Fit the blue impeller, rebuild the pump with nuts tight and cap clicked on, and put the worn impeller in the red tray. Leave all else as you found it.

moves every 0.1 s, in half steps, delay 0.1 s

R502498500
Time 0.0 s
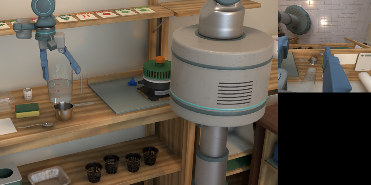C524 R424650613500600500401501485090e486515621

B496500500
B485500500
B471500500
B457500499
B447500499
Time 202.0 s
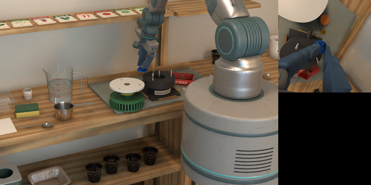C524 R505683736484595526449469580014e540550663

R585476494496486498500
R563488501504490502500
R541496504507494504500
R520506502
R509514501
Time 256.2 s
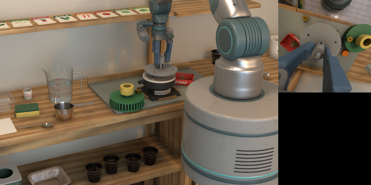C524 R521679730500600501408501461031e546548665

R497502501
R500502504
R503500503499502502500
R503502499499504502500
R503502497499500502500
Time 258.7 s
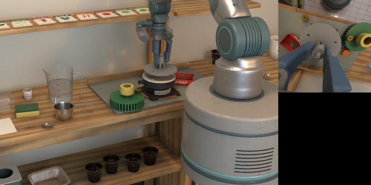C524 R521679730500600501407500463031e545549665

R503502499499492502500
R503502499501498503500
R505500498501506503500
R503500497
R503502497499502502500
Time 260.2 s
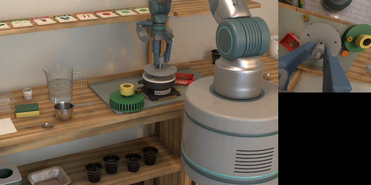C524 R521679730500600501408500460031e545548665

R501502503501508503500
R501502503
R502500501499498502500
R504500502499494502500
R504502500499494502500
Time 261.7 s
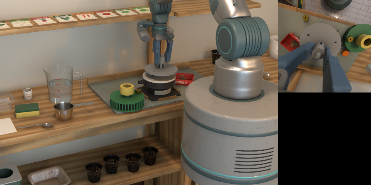C524 R522679730500600501408501461031e546548665

R498502495499496502500
R498502495499492502500
R498502495
R497500497499504502500
R496500498499508502500
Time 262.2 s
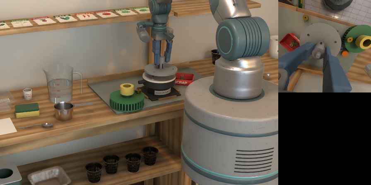C524 R521679729500600501408501460031e546548665

R498502499
hold
hold
R501490498499498502500
R499486497499496502500
R501486498
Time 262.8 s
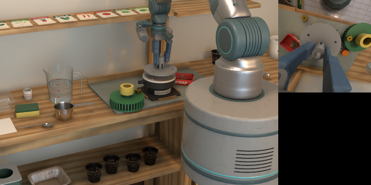C524 R520678729500600500407500462031e545548665

hold
hold
hold
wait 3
R502496501502502501500
R502496505
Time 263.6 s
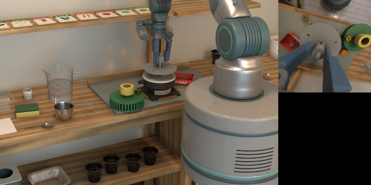C524 R520677729499600500408500461031e546547664

R501498507503504499500
R500504504
R500506500
R501508498
R503508497
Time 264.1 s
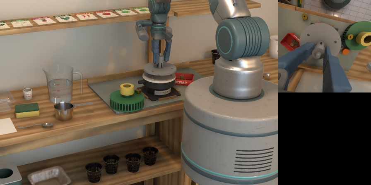C524 R520678731500600502407500463031e545548665

R503510497
R503514497
R503496499500500500500
R503496499499500502500
hold
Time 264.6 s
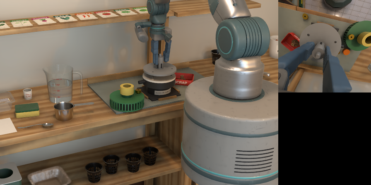C524 R520679731502600503407503463031e544549665

R503496497499500502500
hold
R502498496
hold
R502498496499500502500
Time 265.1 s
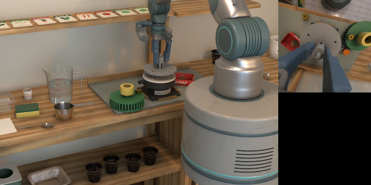C524 R520679731501600502407501463031e545549665

R502498496498500504500
hold
R502500496
R500500496
R500500494
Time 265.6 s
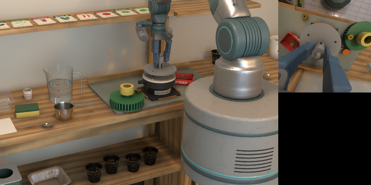C524 R520679731500600502407501463031e545548665

hold
R502502496
R501506498
R501510498
R501514498
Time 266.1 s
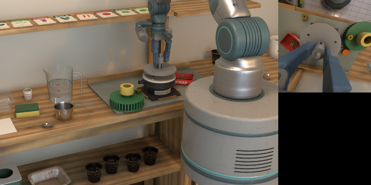C524 R520679731500600502407501463031e545549665

R501496498499500502500
hold
hold
hold
hold
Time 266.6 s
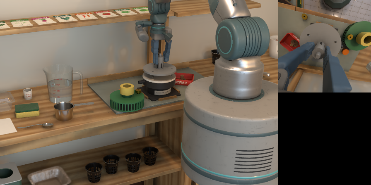C524 R520679731500600501407501463031e545549665

hold
hold
R503498497501502503500
hold
hold
R503500499
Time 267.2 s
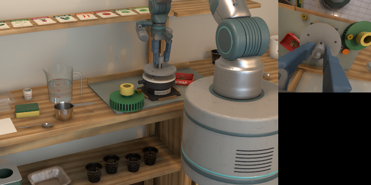C524 R520678731499600502407500464031e545548665

hold
R504500501
hold
R503502499
R501506498
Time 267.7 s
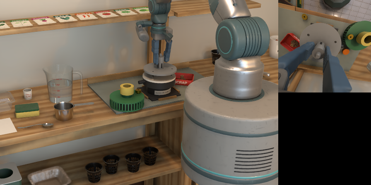C524 R520679731500600501407500464031e545549665

R501510498
R501514498
R503496499499500502500
hold
R503496499
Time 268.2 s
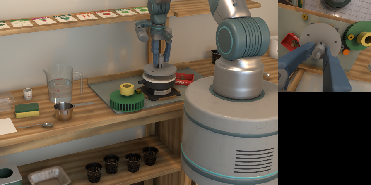C524 R520679731501600502407502464031e545549665

hold
hold
hold
R501498498499500502500
R501500498
R501502498
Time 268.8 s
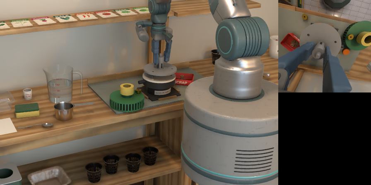C524 R520679731500600502407501464031e545548665

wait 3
R501504498
hold
R503502499
hold
R501502496
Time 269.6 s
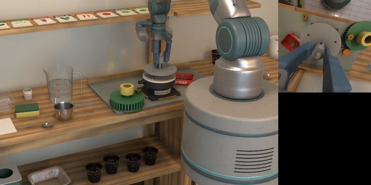C524 R520679731500600502407501464031e545549665

hold
hold
R500502496
R497502497
R498502499
hold
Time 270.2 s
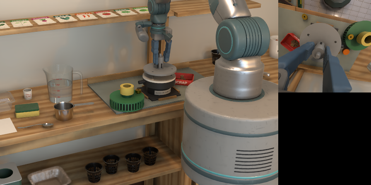C524 R520679731501600502407501464031e545549665

R502504501
R504502501
R506502502
R506502500
R507502498
R506502496
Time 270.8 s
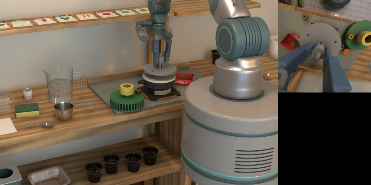C524 R520679731500600501407501464031e545549665

R507502494
R506502491
R504502491
R501502492
R499504491
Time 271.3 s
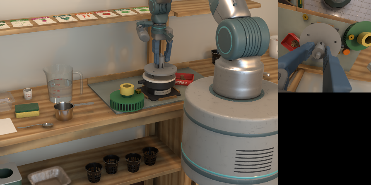C524 R521679731500600502407501464031e546548665

R497504490
R497504490
hold
R498502495
hold
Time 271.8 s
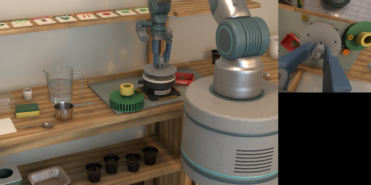C524 R520679730500600502407501464031e545548665

R497504497
R494504498
R494504500
R493504502
R493502502
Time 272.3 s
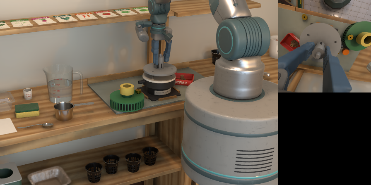C524 R520679731500600502407501464031e545549665

hold
R499502502
R501502503
hold
R501502498
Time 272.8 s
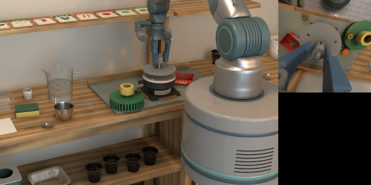C524 R519679731501600501407501464031e545549666

hold
hold
R501502498501502503500
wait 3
R501502498501498503500
hold
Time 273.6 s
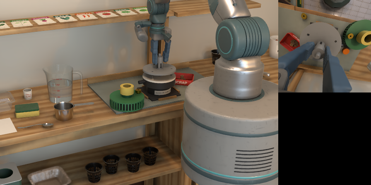C524 R519679731500600502407501464031e545549665

R505502498
R506502500
R511502500
R511502500
R513502501499500502500
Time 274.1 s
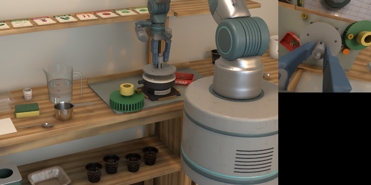C524 R520679731500600502407500463031e545549665

R514502502
R517502500
R514504497
R512502496503498499500
R507502494501494498500
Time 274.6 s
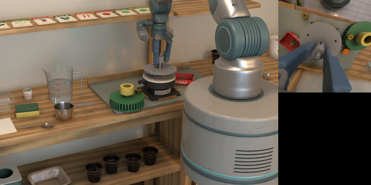C524 R520679731499600501407499462031e546549666

R504504495501492498500
R499504497
R494502495
R500502496
R505502498499500502500
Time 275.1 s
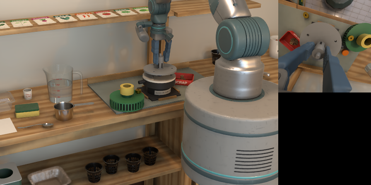C524 R520679731500600502409501459031e545549665

hold
hold
R503502497
R503502497499502502500
R503502497499504502500
R503502497
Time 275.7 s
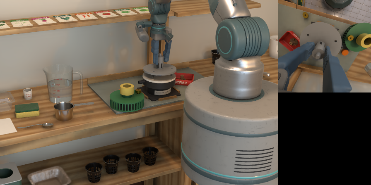C524 R520679731499600501409500459031e545549665

R502502496
R501502498
hold
R501504498503500499500
R501502498503498499500
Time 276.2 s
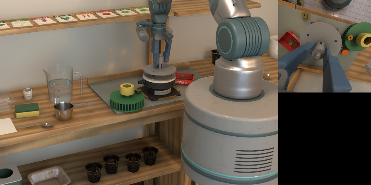C524 R520679731499600500408499460031e545549666

R502502496
R504502495
R503502493
R504502491
hold
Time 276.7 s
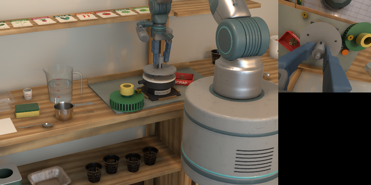C524 R520679731499600501408499460031e546549666

R503504488
R504504486
R503504484
hold
R501504487498498499500
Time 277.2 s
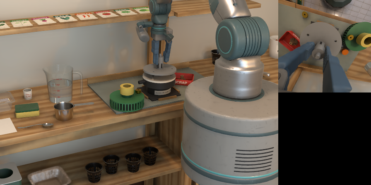C524 R520679731498600503408500460031e546548665

R501506492497500501500
R502504496
R500500500498504499500
R501498503
R502500496
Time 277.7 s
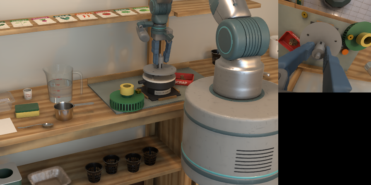C524 R520679731498600502408499461031e546549665

R502500494
R502502494
R502504494500498500500
R502506496
hold
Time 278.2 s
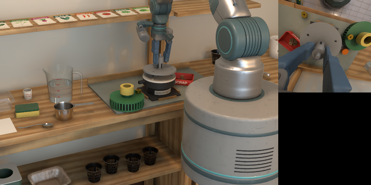C524 R520679731497600502408498461031e546549665

R503504499
hold
hold
R501502498
R500502496
R498502495
